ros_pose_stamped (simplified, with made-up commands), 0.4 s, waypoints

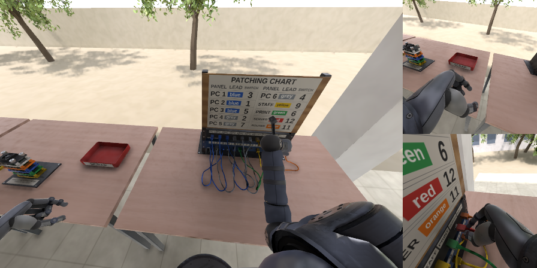R 434 -570 963, 58 -31 -75, -47 -89 0, 0, tips 14 38 123, 16 57 125, 6 44 70, -10 40 62, -21 39 56. L 442 333 994, 9 -63 -77, -99 -14 0, 18, tips 15 -24 124, 15 -70 125, 6 -43 74, -10 -40 66, -22 -39 60. Base. Head -22 42. Camera 126 -31 1472, 69 -28 -67, -37 -93 0
right_pose: {position: {x: 0.4339, y: -0.5701, z: 0.9632}, orientation: {x: 0.909, y: -0.224, z: 0.340, w: 0.086}}
right_gripper: {position: 0.0000}
right_thumb: {thumb_x: 0.0143, thumb_y: 0.0384, thumb_z: 0.1233}
right_index: {index_x: 0.0160, index_y: 0.0567, index_z: 0.1248}
right_middle: {middle_x: 0.0060, middle_y: 0.0437, middle_z: 0.0702}
right_ring: {ring_x: -0.0097, ring_y: 0.0403, ring_z: 0.0621}
right_little: {little_x: -0.0206, little_y: 0.0388, little_z: 0.0560}
left_pose: {position: {x: 0.4424, y: 0.3331, z: 0.9936}, orientation: {x: 0.711, y: -0.615, z: 0.259, w: 0.222}}
left_gripper: {position: 0.0177}
left_thumb: {thumb_x: 0.0151, thumb_y: -0.0238, thumb_z: 0.1244}
left_index: {index_x: 0.0154, index_y: -0.0698, index_z: 0.1255}
left_middle: {middle_x: 0.0063, middle_y: -0.0432, middle_z: 0.0744}
left_ring: {ring_x: -0.0099, ring_y: -0.0402, ring_z: 0.0662}
left_little: {little_x: -0.0215, little_y: -0.0393, little_z: 0.0596}
base: {forward: 0.0000, left: 0.0000, turn_left: 0.000}
head: {pan: -0.384, tilt: 0.732}

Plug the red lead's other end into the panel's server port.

right_pose: {position: {x: 0.4562, y: -0.5737, z: 0.9645}, orientation: {x: 0.909, y: -0.222, z: 0.342, w: 0.085}}
right_thumb: {thumb_x: 0.0168, thumb_y: 0.0545, thumb_z: 0.1172}
right_index: {index_x: 0.0189, index_y: 0.0394, index_z: 0.1179}
right_middle: {middle_x: 0.0060, middle_y: 0.0437, middle_z: 0.0662}
right_ring: {ring_x: -0.0096, ring_y: 0.0413, ring_z: 0.0591}
right_little: {little_x: -0.0206, little_y: 0.0404, little_z: 0.0529}
left_pose: {position: {x: 0.4433, y: 0.3339, z: 0.9930}, orientation: {x: 0.711, y: -0.615, z: 0.258, w: 0.223}}
left_gripper: {position: 0.0178}
left_thumb: {thumb_x: 0.0151, thumb_y: -0.0237, thumb_z: 0.1247}
left_index: {index_x: 0.0154, index_y: -0.0693, index_z: 0.1251}
left_middle: {middle_x: 0.0062, middle_y: -0.0433, middle_z: 0.0740}
left_ring: {ring_x: -0.0100, ring_y: -0.0410, ring_z: 0.0662}
left_little: {little_x: -0.0218, little_y: -0.0396, little_z: 0.0589}
base: {forward: -0.0003, left: 0.0000, turn_left: -0.001}
head: {pan: -0.381, tilt: 0.732}
